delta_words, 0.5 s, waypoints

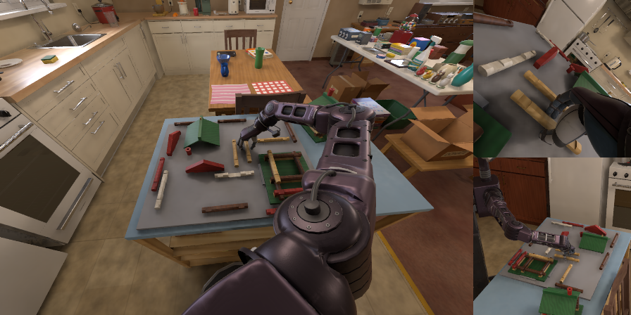R 48 508 496, 0 100 0, -100 0 -9, 26, tips 13 20 105, 20 59 105, 6 59 105, -8 34 55, -18 33 50. Base. Head -45 49. Camera 1356, 0 76 65, 100 0 0

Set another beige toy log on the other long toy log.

R right 0 tipright 1 close 25t500509500i500490500m500491500r500500500l500500500 B500500501 E503501
